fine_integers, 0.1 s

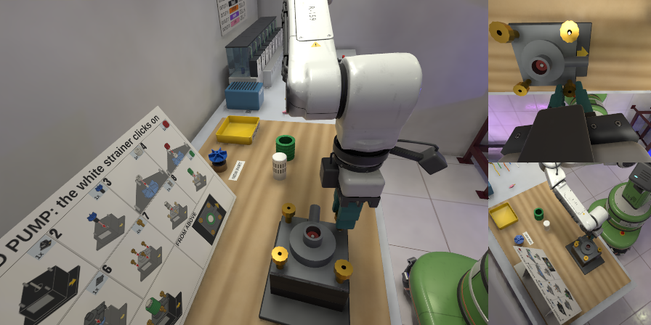R 614 154 145, 0 0 -100, 11 -99 0, 24. Base. Camera 691 446 494, 23 -74 -63, -97 -21 -10
61359,15402,14497,-31356,-1659,22,2432,0,0,0

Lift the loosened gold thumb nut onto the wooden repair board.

61364,15337,15460,-31365,-1503,13,1172,-3,3,1
